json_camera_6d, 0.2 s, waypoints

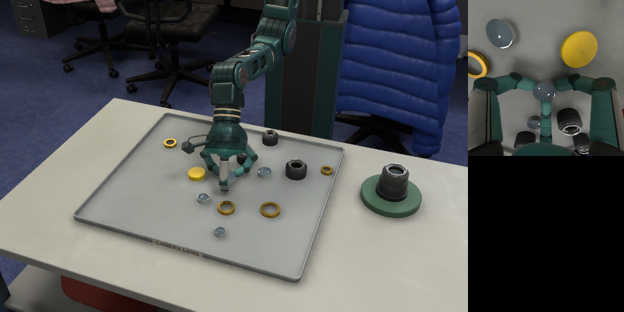R -15 54 1182, 1 80 60, 11 -60 79, 34, tips 0 -28 136, 21 12 135, -21 12 135. Base. Camera 755, -1 -80 -60
{"arm": {"position": [-0.015, 0.054, 1.182], "rotation": [-0.994, -0.057, 0.097, 0.111, -0.602, 0.791], "gripper": 0.034, "thumb": [0.000, -0.028, 0.136], "index": [0.021, 0.012, 0.135], "middle": [-0.021, 0.012, 0.135]}, "base": [0.000, 0.000, 0.000]}

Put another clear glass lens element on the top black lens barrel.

{"arm": {"position": [-0.014, 0.054, 1.181], "rotation": [-0.994, -0.056, 0.097, 0.111, -0.602, 0.791], "gripper": 0.019, "thumb": [0.000, -0.025, 0.135], "index": [0.018, 0.010, 0.134], "middle": [-0.018, 0.010, 0.134]}, "base": [0.000, 0.000, 0.000]}
